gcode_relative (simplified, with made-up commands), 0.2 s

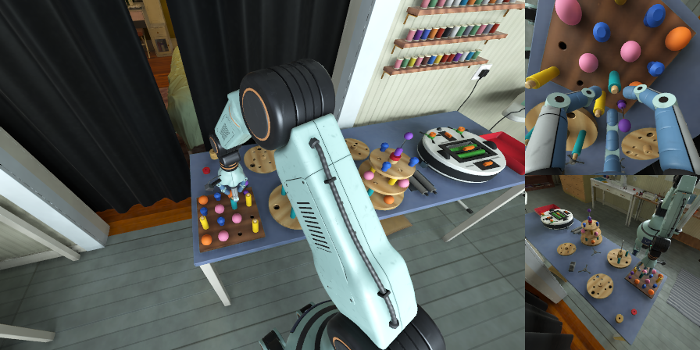R 511 16 108, 0 0 -100, 96 -27 0, 36, tips 0 -26 147, 22 13 146, -23 13 146. Base. Camera 41 171 745, 58 -34 -74, -51 -86 0

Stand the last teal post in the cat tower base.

G91 G1 X1.4 Y6.6 Z-0.5 A-0.1 B0.1 C0.0 S35.9
